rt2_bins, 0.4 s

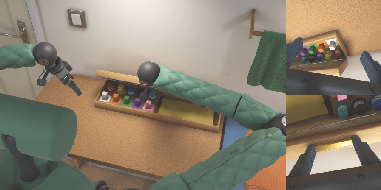R 758 -133 983, 65 0 -76, 0 100 0, 70. L 622 202 1004, 31 -22 -93, 57 82 0, 110. Base. Camera -289 -382 1882, 71 21 -67, 29 -96 0

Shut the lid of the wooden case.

0 113 128 111 128 115 126 107 128 128 128 128 128 128 0 128 128 128
